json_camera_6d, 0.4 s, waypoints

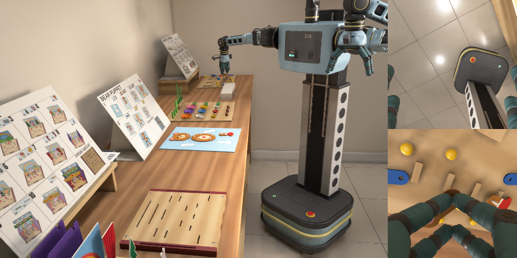R 222 -418 2310, 7 83 56, -23 -53 81, 0, tips 19 -8 131, 19 8 132, -19 6 130, -19 -6 131. L 546 -208 1120, 7 93 36, -78 -18 60, 112, tips 19 66 131, 19 -66 131, -19 -66 131, -19 66 131. Base. Camera 1343, -7 -93 -37
{"right": {"position": [0.222, -0.418, 2.310], "rotation": [-0.971, 0.183, -0.152, -0.228, -0.534, 0.814], "gripper": 0.000, "thumb": [0.019, -0.008, 0.131], "index": [0.019, 0.008, 0.132], "middle": [-0.019, 0.006, 0.130], "ring": [-0.019, -0.006, 0.131]}, "left": {"position": [0.546, -0.208, 1.120], "rotation": [-0.622, 0.318, -0.715, -0.780, -0.176, 0.600], "gripper": 0.112, "thumb": [0.019, 0.066, 0.131], "index": [0.019, -0.066, 0.131], "middle": [-0.019, -0.066, 0.131], "ring": [-0.019, 0.066, 0.131]}, "base": [0.000, 0.000, 0.000]}

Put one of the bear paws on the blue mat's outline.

{"right": {"position": [0.222, -0.419, 2.304], "rotation": [-0.971, 0.185, -0.151, -0.228, -0.538, 0.811], "gripper": 0.000, "thumb": [0.019, 0.000, 0.128], "index": [0.019, -0.005, 0.126], "middle": [-0.019, -0.003, 0.126], "ring": [-0.019, 0.002, 0.127]}, "left": {"position": [0.546, -0.203, 1.116], "rotation": [-0.622, 0.323, -0.713, -0.780, -0.179, 0.599], "gripper": 0.112, "thumb": [0.019, 0.066, 0.131], "index": [0.019, -0.066, 0.131], "middle": [-0.019, -0.066, 0.131], "ring": [-0.019, 0.066, 0.131]}, "base": [0.061, 0.057, -0.005]}
